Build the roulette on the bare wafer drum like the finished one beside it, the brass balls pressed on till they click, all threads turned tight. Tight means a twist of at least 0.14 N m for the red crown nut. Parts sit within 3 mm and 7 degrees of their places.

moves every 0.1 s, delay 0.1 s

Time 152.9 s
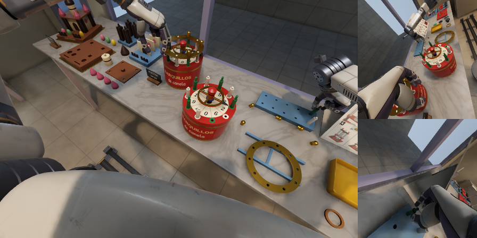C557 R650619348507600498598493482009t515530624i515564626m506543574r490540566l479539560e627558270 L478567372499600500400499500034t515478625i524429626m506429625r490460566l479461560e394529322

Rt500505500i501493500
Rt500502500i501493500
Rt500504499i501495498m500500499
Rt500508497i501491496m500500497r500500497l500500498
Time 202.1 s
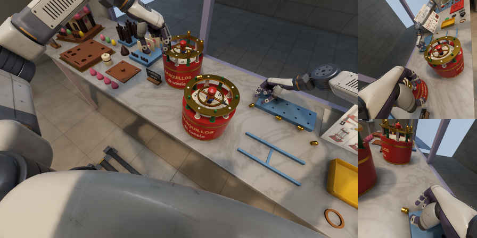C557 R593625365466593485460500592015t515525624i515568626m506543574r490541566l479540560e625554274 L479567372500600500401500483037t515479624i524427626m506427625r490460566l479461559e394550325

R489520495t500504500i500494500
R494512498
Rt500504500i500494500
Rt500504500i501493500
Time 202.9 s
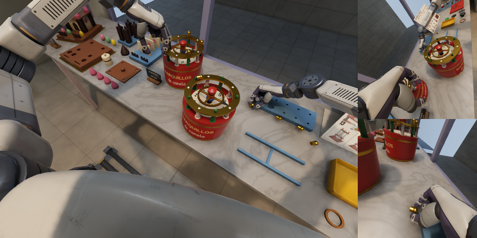C557 R589631364466593485460500592008t515529625i516560626m506544574r490541566l479540560e625557274 L479567372500600500401500483037t515479624i524427626m506427625r490460566l479461559e394550325

Rt501512496i502488496l501500497
Ri502489496m500500497r500500497
R500498500500499500500t501513497i502488497m500500497r500500497l501501498
R499488500t501512497i502488496m500500497l501500498
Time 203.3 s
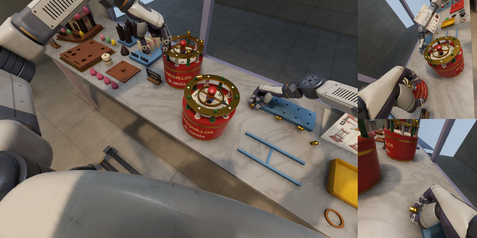C557 R589631363466593485460500592006t515530624i516559625m507544571r490541563l479540557e625557274 L479567372500600500401500483037t515479624i524427626m506427625r490460566l479461559e394550325

R497474500501497498500m500500497r500500497l500500498e503483497
R491456499505491494500m500500497r500500497l500500498e504470497
R484443498509484490500e503464497
R480436497511480487500m500500497r500501497l500501498e502462495
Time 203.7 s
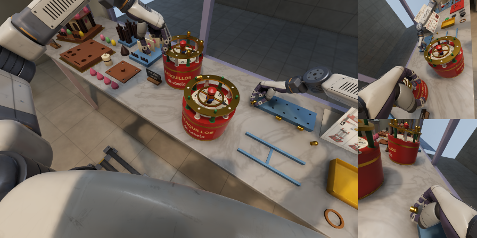C557 R586620363472595487452498588006t515530624i516559626m507544567r490541560l479540554e626547273 L479568372500600500401500483037t515479624i524427626m506427625r490460566l479461559e394550325

R478434496511479486500e500463495
R478434496511479487500m500500497l500501498e497465498
R477436496512478487500m500501498r499501498e495468499
R472443495517474486500e496474497
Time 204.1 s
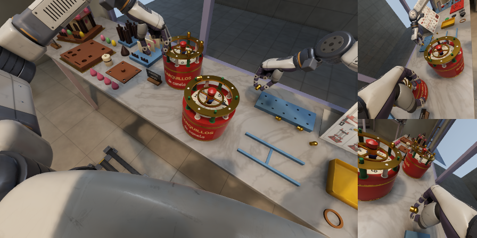C557 R579593362494600498428497569006t516530624i516559626m507544564r490541557l478541552e626533272 L479568372500600500401500483037t515479624i524427626m506427625r490460566l479461559e394550325

R467455493521470487500e498483496
R463473491524467489500e502496495
R463488491526467491500e504508497
R464498491528466494500e507516495
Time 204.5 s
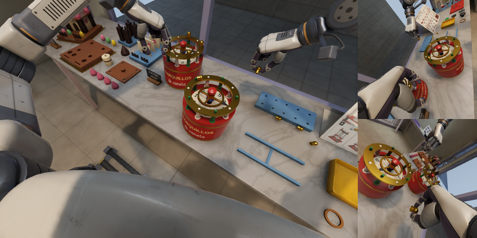C557 R565577360506595529405497531007t516530624i516559626m507545563r490542556l478541551e626529270 L479568372500600500401500483037t515479624i524427626m506427625r490460566l479461559e394550325

R466501492528466498500e507525497
R468503493528466502500e507534498
R471504494528466505500e505541500
R474504495528466507500
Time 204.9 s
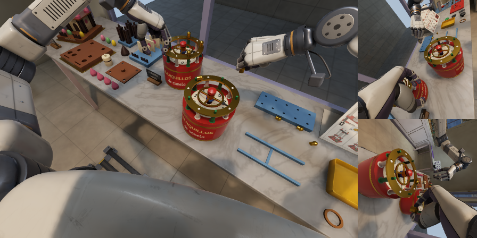C557 R551576358485576563402496482007t516530624i516559626m507545563r490542556l478541551e628542269 L479568372500600500401500483037t515479624i524427626m506427625r490460566l479461559e394550325

R476505496526468508500
R483511498519477506500
R489516499512486504500
R495512499506494502500
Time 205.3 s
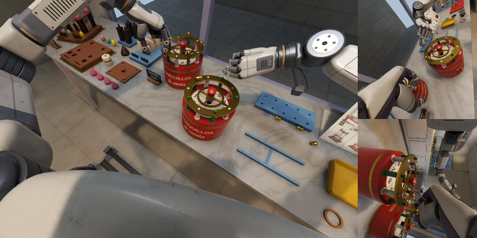C557 R541579357453552572416499446007t516530624i516559626m507545563r490542556l478541551e627558271 L479568372500600500401500483037t515479624i524427626m506427625r490460566l479461559e394550325

hold
hold
hold
hold
hold
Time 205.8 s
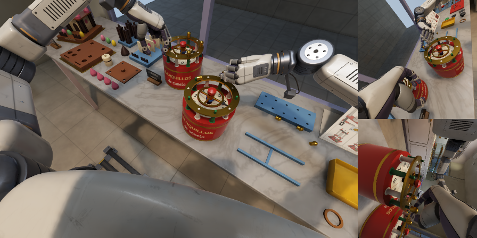C557 R540581357450549572418500443007t516530624i516559626m507545563r490542556l478541551e627559270 L479568372500600500401500483037t515479624i524427626m506427625r490460566l479461559e394550325

R500502500
R500504500
R500505500
R500506500
R500506500
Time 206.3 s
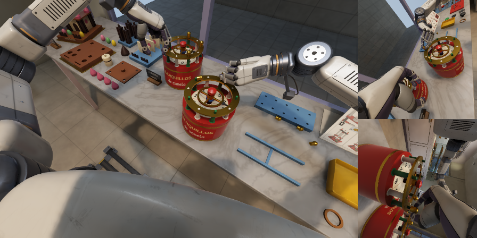C557 R540582357450549572418500443007t516530624i516559626m507545563r490542556l478541551e627560270 L479568372500600500401500483037t515479624i524427626m506427625r490460566l479461559e394550325

R500506500e500500500
R500504500e500497501
Re500497501
hold
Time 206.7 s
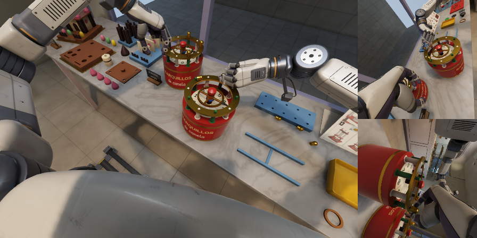C557 R540584357450549572418500443007t515530624i516559626m507545563r490542556l478541551e627560270 L479568372500600500401500483037t515479624i524427626m506427625r490460566l479461559e394550325

hold
R500500500t501507498i501493498r500501500
R500498500t500501500i500499500r500500499
Rt500498500i500502500r500499500
R501496500t500499500i500501500r500499500
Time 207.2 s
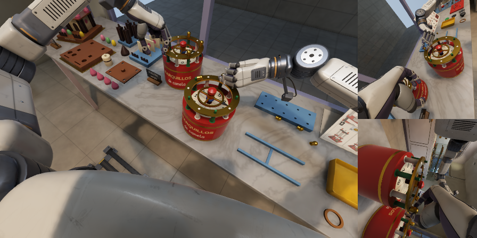C557 R540583357450549572418500443009t515529624i516561626m507545563r490542556l478541551e627559270 L479568372500600500401500483037t515479624i524427626m506427625r490460566l479461559e394550325

R504487499499502499500t500498500i500502500
R510479496496506499500t500496500i499505500m500500501
R527482488489517497500i499508499m500501503r500500503l501498502
R545491480482528495500t500499500i499506499m500500505r500499503l500498505
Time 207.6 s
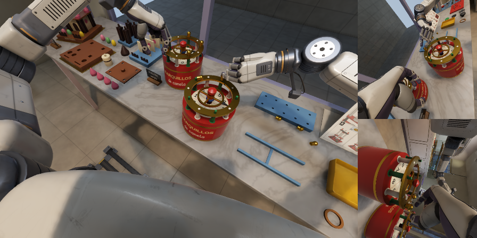C557 R545578355459555573412498452015t515525624i515565626m507545564r490541557l478541552e630554266 L479568372500600500401500483037t515479624i524427626m506427625r490460566l479461559e394550325

R557496475479534494500i500503500m500499504r500499507e521463451 Le499500500
R560497475478535495500m500497506e515468454
R561497476478535498500i500499500r500500503l501500502e511476455
R562498477478534501500m499499504r500500502l501500502
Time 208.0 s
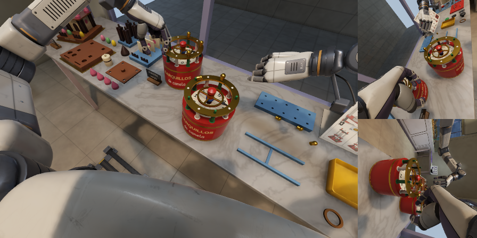C557 R571577345498577563400497500015t515526624i515569626m507543571r490540563l478539556e637541247 L479568372500600500401500483037t515479624i524427626m506427625r490460566l479461559e394550325

R563499477479532503500r500500502
R563499478480530505500m500501502r500500502l500500502
R563503478482529507500r500500502l500500502
R564508478483529508500
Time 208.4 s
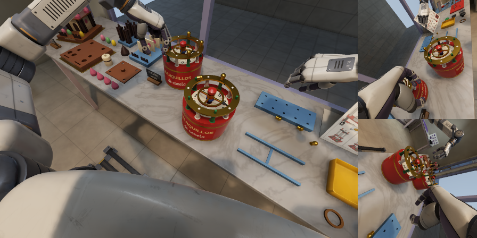C557 R594577335513591540408496539014t515526624i515568625m506543573r490540565l478539558e639540235 L479568372500600500401500483037t515479624i524427626m506427625r490460566l479461559e394550325

R561518479484529510500m500501501
R559527480485529511500
R555538481487528512500
R550544482489526512500
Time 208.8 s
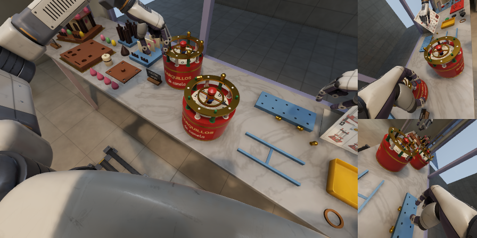C557 R622588325508599511436496576015t515526624i515568625m507544574r490540566l478539559e639545222 L479568372500600500401500483037t515479624i524427626m506427625r490460566l479461559e394550325

R547549483490525513500
R545551484492524513500
R541552485493523512500
R535551486493521511500e501503502
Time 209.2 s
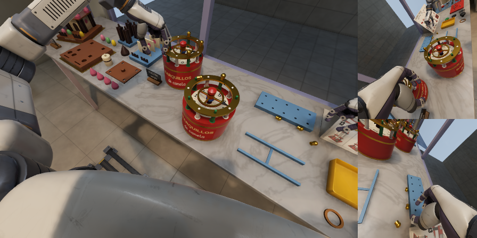C557 R639609317490599499466498594015t515526624i515568625m507544574r490540566l478539559e639548218 L479568372500600500401500483037t515479624i524427626m506427625r490460566l479461559e394550325

R519541490495514507500e501502504
R504530495e501502503
R496516498500501500500e501502501
Re501500500
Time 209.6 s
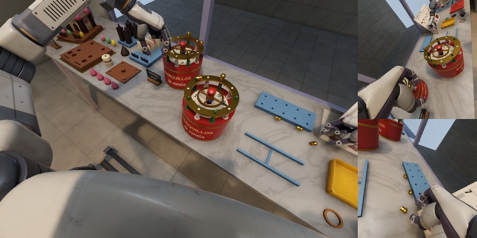C557 R644623314483598496478500598015t515526624i515568625m507544574r490540566l478539559e639550219 L479568372500600500401500483037t515479624i524427626m506427625r490460566l479461559e394550325

hold
hold
R494509499
R488519498
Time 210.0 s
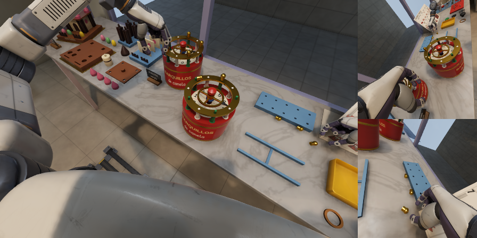C557 R643623314483598496478500598015t515526624i515568625m507544574r490540566l478539559e639549219 L479568372500600500401500483037t515479624i524427626m506427625r490460566l479461559e394550325

R487525498
R492522498500501500500t500505500i500495500
R496513499
Ri500495500
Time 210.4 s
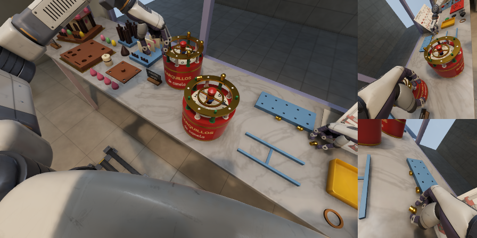C557 R639632313483598496479500598010t515529624i515565625m507544574r490540566l478539559e639551220 L479568372500600500401500483037t515479624i524427626m506427625r490460566l479461559e394550325

R500500500t500504500i501495500
Rt500504500i501495500
Rt500501499i500498499
Rt500505498i500495498m500500499r500500499l501500499
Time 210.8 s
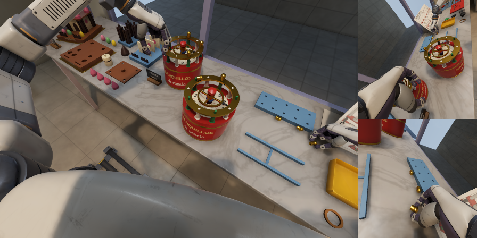C557 R639632313483598496479500598007t515531625i516562626m507544574r490540566l478539559e639551220 L479568372500600500401500483037t515479624i524427626m506427625r490460566l479461559e394550325

Rt500510497i501491497m500500497r500500497l501500497
Rt501512497i502490497
Rt501511497i502490497m500500497r500500497
R499498500m500500497r500500497l501500498
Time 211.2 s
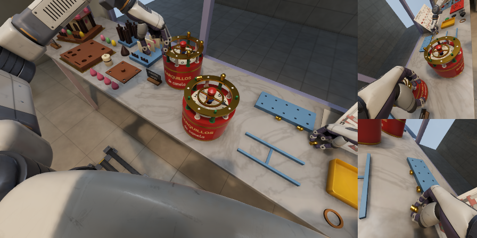C557 R639632313483598496479500598005t515532624i516562625m507544571r490540563l479539557e639551220 L479568372500600500401500483037t515479624i524427626m506427625r490460566l479461559e394550325

R497487501500499499500i501489497m500500497l501501498
R493474502501497498500m500500497r500500497l500500498
R479459503503491494500m500500497r500500497l500500498
R464450504504485490500
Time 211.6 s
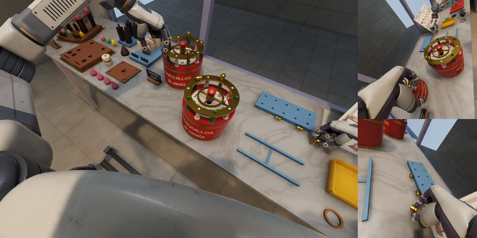C557 R635623314487599497474499596006t515532624i515561625m507544568r490540560l479539554e638549216 L479568372500600500401500483037t515479624i524427626m506427625r490460566l479461559e394550325

R456445506504482488500m500500497r500501497l500501498
R454444507505481487500
R453445507505481487500m500500497l500501498
R452447506505481487500
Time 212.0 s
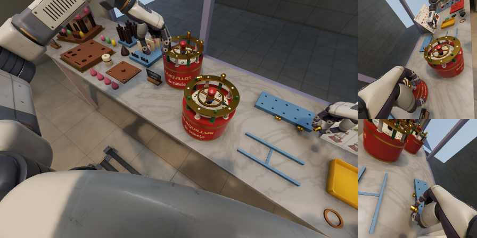C557 R618600317506600503449500586006t515532624i515561625m507544564r490541557l479540552e638548215 L479568372500600500401500483037t515479624i524427626m506427625r490460566l479461559e394550325

R447451506507480488500m500501498r499501499l500501499
R442457507509479488500e501487521
R438466507510479489500e501484525
R435473508511478489500t502510497r500502499e501483530
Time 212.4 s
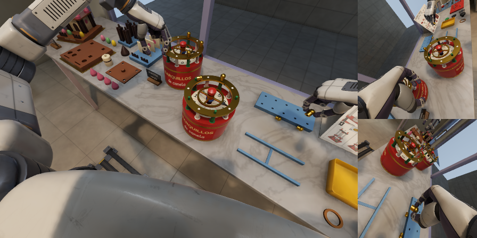C557 R598584320519597516430502571006t515532624i515561625m507545563r490541556l478541551e639545220 L479568372500600500401500483037t515479624i524427626m506427625r490460566l479461559e394551325

R433483507512478490500e499486535
R430490508514478491500e497486540
R429496508515478492500e494487545
R430500508515478493500e490486549
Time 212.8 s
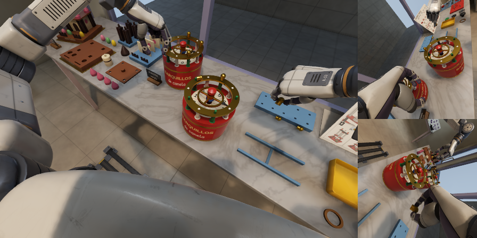C557 R567576324524587544410504543006t516532624i515561625m507545563r490543556l478541551e638537239 L479568372500600500401500483037t515479624i524427626m506427625r490460566l479461559e394550325

R430502508515478493500e485487555
R430502508515478493500e481491559
R430502508515478494500e474492561
R431503509516477494500e470497560
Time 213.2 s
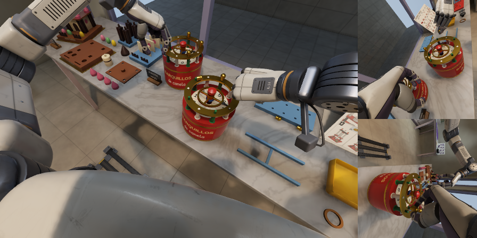C557 R538576328515573567401507514006t516532624i515561625m507545563r490543556l478541551e630532263 L479568372500600500401500483037t515479624i524427626m506427625r490460566l479461559e394550325

R437503508519473495500
R445503507523469498500
R460504506526466502500
R473506505526465505500t500510497
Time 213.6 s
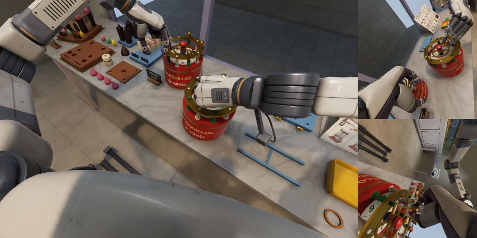C557 R513577332485548586404513476006t516532624i515561625m507545563r490543556l478541551e622537278 L479568372500600500401500483037t515479624i524427626m506427625r490460566l479461559e394550325

R486511504520473505500
R493516503512484503500
R498512502505493501500
R500505501
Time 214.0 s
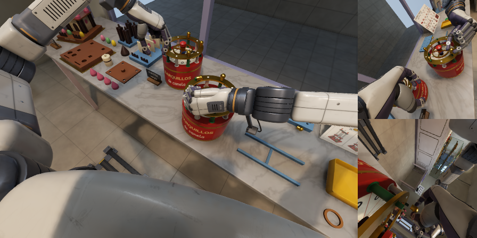C557 R507581333459530586413516453006t516532624i515561625m507545563r490543556l478541551e623543277 L479568372500600500401500483037t515479624i524427626m506427625r490460566l479461559e394550325

hold
hold
hold
hold
R500500501
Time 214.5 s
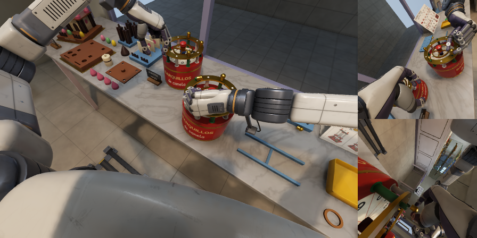C557 R508581333459530586413516453006t516532624i515561625m507545563r490543556l478541551e623543277 L479568372500600500401500483037t515479624i524427626m506427625r490460566l479461559e394550325

hold
R500500501
Rt499510497i502489496
hold
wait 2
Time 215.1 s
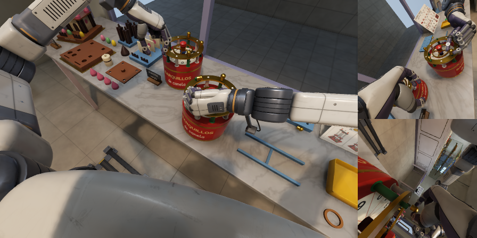C557 R508581333459530586413516453006t515532624i516561625m507545563r490543556l478541551e623543278 L479568372500600500401500483037t515479624i524427626m506427625r490460566l479461559e394550325

R500499500
R500500500
R500503500
R500506500
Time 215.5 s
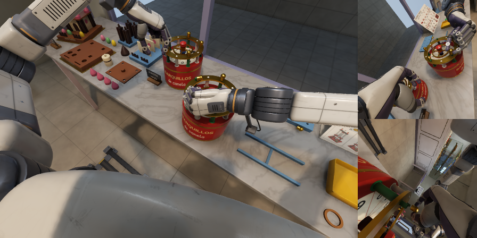C557 R508581333459530586413516453006t515532624i516561625m507545563r490543556l478541551e623543278 L479568372500600500401500483037t515479624i524427626m506427625r490460566l479461559e394550325

R500506500
R500506500
R500505500
R500503500
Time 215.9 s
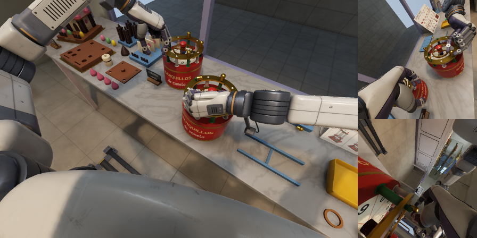C557 R508584333459530586413516453006t515532624i516561625m507545563r490543556l478541551e623546278 L479568372500600500401500483037t515479624i524427626m506427625r490460566l479461559e394550325

hold
hold
R500499500t501506498i501494498
R500498500t500501500i500499500
R500498500t500498500i500502500
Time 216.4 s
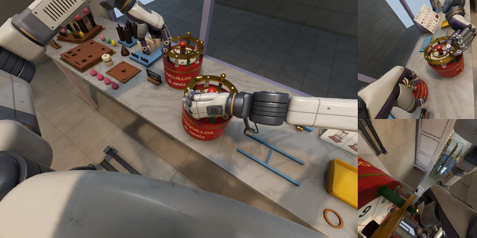C557 R508584333459530586413516453007t515531624i516561625m507545563r490543556l478541551e623546278 L479568372500600500401500483037t515479624i524427626m506427625r490460566l479461559e394550325

R500496500t500499500i500501500
R500487501498502500500t500497500i500503500
R501479503495507500500t500497500i500503500
R503481507486518498500m500500501r500499501l500500501
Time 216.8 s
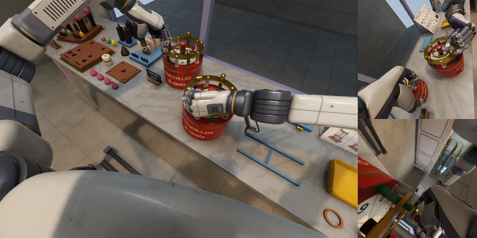C557 R508582333460531586413515454010t515530624i516563625m507545563r490543556l478541551e623543278 L479568372500600500401500483037t515479624i524427626m506427625r490460566l479461559e394550325

R506488512478528497500t500498500i500502500m500499505r500498504l500500503e486483516
R507492515473533498500i499502500m500498507r500499503l500499503e477478522
R508493517472535499500t500499500m499498508r500499506l501498505
R509493518472535501500m499498504l500499503
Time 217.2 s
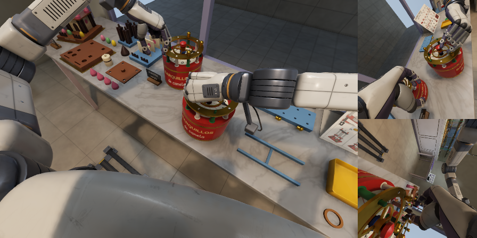C557 R512576338495559581401509488014t515527624i515567625m507544568r490542559l478541554e615533286 L479568372500600500401500483037t515479624i524427626m506427625r490460566l479461559e394550325

R510493519472536504500m500499503l500500503
R511494519473535508500m500500502r500500502l500500502
R512494519475535511500r500500502
R513494520476535514500m500501502r500500502e492496506
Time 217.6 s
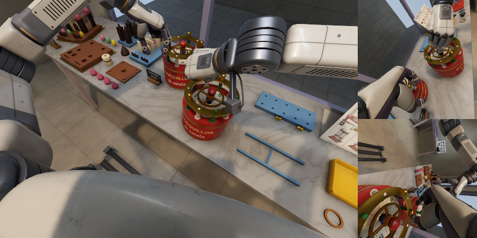C557 R517575345522586546407506535014t515526624i515568625m506542572r490541564l478540558e607528291 L479568372500600500401500483037t515479624i524427626m506427625r490460566l479461559e394550325

R514495519478535517500l501500501e497498502
R515495519481536520500r500499501
R516496518484535522500r500499501
R517497517487535524500l500499501
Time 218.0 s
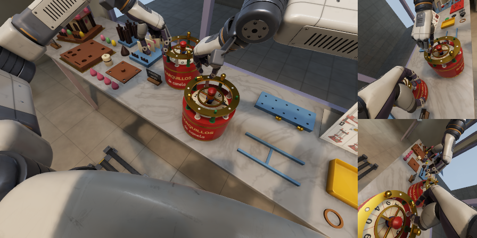C557 R522573351511599508434502575014t515526624i515568625m507543573r490540565l479540559e608529291 L479568372500600500401500483037t515479624i524427626m506427625r490460566l479461559e394550325

R518498516490535526500
R517498515492535526500
R513501513493532525500e515512488
R503509509495523518500
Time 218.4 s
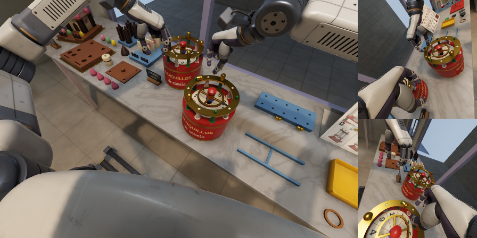C557 R528572357475597496478498598014t515526624i515568625m507543574r490540566l478539560e614535287 L479568372500600500401500483037t515479624i524427626m506427625r490460566l479461559e394550325

R494516504497512509500
R492513501499504503500
hold
hold
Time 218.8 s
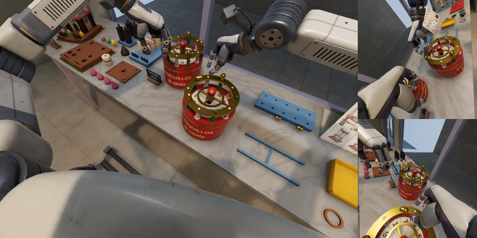C557 R526576359462593498494500600014t515526624i515568625m507543574r490540566l478539560e614538287 L479568372500600500401500483037t515479624i524427626m506427625r490460566l479461559e394550325

R500500499
R499502500
R492509500500503500500
R485516499500506500500
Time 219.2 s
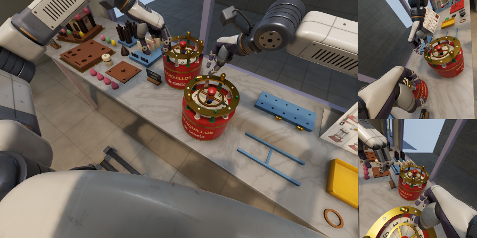C557 R526577359462593498495500600014t515526624i515568625m507543574r490540566l478539560e613539288 L479568372500600500401500483037t515479624i524427626m506427625r490460566l479461559e394550325

R483521498500506500500
R487520499500504500500t500504500i500495500
R493513500
Ri500495500
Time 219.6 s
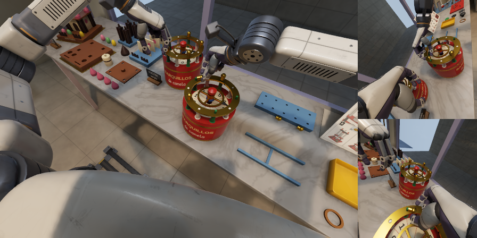C557 R520585358462593500502500600011t515528624i515566625m507543574r490540566l478539560e610542292 L479568372500600500401500483037t515479624i524427626m506427625r490460566l479461559e394550325

Rt500503500i501495500
Rt500503500i501495500
Rt500501500i500497500
Rt500503499i500496499
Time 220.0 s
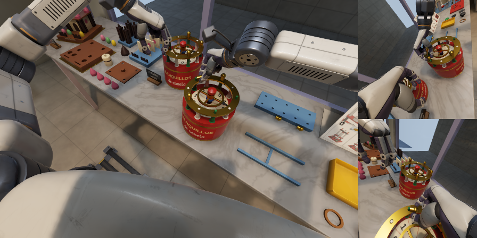C557 R520585359462593501502500600007t515530624i516562626m507543574r490540566l478539560e610542292 L479568372500600500401500483037t515479624i524427626m506427625r490460566l479461559e394550325

Rt501507498i501492497m500500498r500500498l501501498
Rt501511497i502489496m500500497r500500497
R500500500m500500497l501501497
R500498500500500499500t501508498i501493498m500500497r500500497
